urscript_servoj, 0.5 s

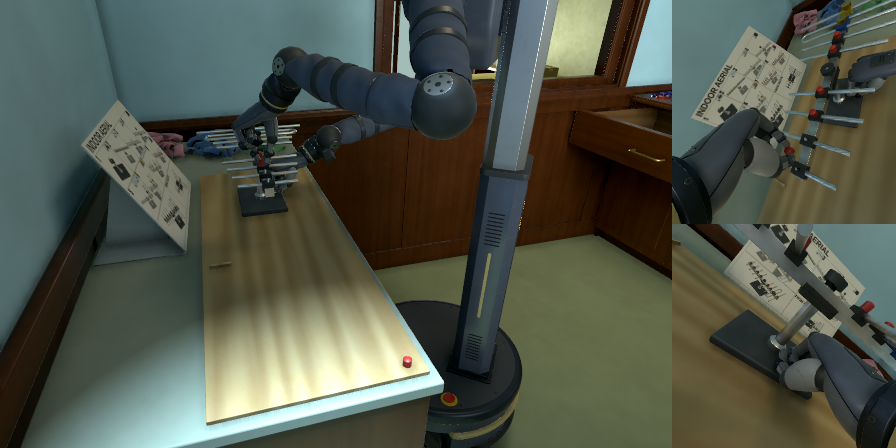R joints 16 -3 -55 66 -12 -23 28, 474 166 790, 26 24 -93, 71 60 36, 0, tips 34 68 98, 20 42 63, 5 40 64, -10 37 58, -22 37 54. L joints -35 50 22 131 44 -62 16, 364 375 980, 0 1 -100, -100 8 1, 2, tips 16 -34 124, 16 -58 125, 7 -45 63, -10 -43 56, -22 -42 51. Torso joints 826. Base. Camera -166 1140 1298, 37 -80 -46, -91 -42 -1
servoj([0.2777, -0.0610, -0.9525, 1.1590, -0.2070, -0.4027, 0.4913]) # right
rq_move(255) # right
set_thumb([0.034, 0.068, 0.098]) # right
set_index([0.020, 0.042, 0.063]) # right
set_middle([0.005, 0.040, 0.064]) # right
set_ring([-0.010, 0.037, 0.058]) # right
set_little([-0.022, 0.037, 0.054]) # right
servoj([-0.6184, 0.8803, 0.3920, 2.2929, 0.7663, -1.0759, 0.2857]) # left
rq_move(249) # left
set_thumb([0.016, -0.034, 0.124]) # left
set_index([0.016, -0.058, 0.125]) # left
set_middle([0.007, -0.045, 0.063]) # left
set_ring([-0.010, -0.043, 0.056]) # left
set_little([-0.022, -0.042, 0.051]) # left
set_torso([0.826])
set_base([0.000, 0.000, 0.0000])

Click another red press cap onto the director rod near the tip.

servoj([0.2715, -0.0723, -0.9413, 1.1143, -0.2366, -0.3827, 0.4937]) # right
set_thumb([0.033, 0.059, 0.106]) # right
set_index([0.020, 0.042, 0.064]) # right
set_little([-0.022, 0.037, 0.055]) # right
servoj([-0.5030, 0.9116, 0.2334, 2.2713, 0.7442, -1.0585, 0.2851]) # left
rq_move(255) # left
set_thumb([0.017, -0.045, 0.121]) # left
set_index([0.018, -0.048, 0.122]) # left
set_ring([-0.011, -0.043, 0.056]) # left
set_little([-0.021, -0.042, 0.051]) # left
set_base([0.000, 0.000, -0.0001])
